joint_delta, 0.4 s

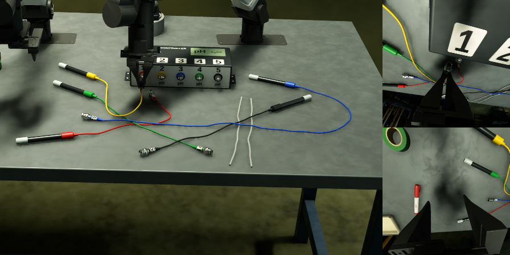R joints 1 27 73 82 91 0, 399 -297 965, -3 -2 -100, -2 100 -1, 75. L joints 43 40 68 59 102 40, 402 -15 895, 30 -1 -95, 4 100 0, 7. Camera 1724 -7 1629, -84 7 -54, 6 100 4

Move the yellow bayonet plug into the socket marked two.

L500511492523485492495
